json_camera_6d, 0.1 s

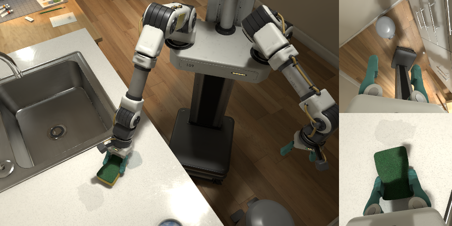R -193 183 969, -30 88 36, -90 -39 21, 50. L 400 127 861, -2 59 81, -97 -19 12, 72. Camera 1828, 2 -59 -81
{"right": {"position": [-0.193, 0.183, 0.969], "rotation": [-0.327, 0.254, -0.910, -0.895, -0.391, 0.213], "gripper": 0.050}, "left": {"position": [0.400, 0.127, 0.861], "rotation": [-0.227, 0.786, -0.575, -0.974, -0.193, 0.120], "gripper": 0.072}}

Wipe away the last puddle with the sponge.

{"right": {"position": [-0.186, 0.148, 0.996], "rotation": [-0.330, 0.261, -0.907, -0.895, -0.391, 0.213], "gripper": 0.049}, "left": {"position": [0.399, 0.127, 0.861], "rotation": [-0.227, 0.785, -0.576, -0.974, -0.193, 0.120], "gripper": 0.072}}
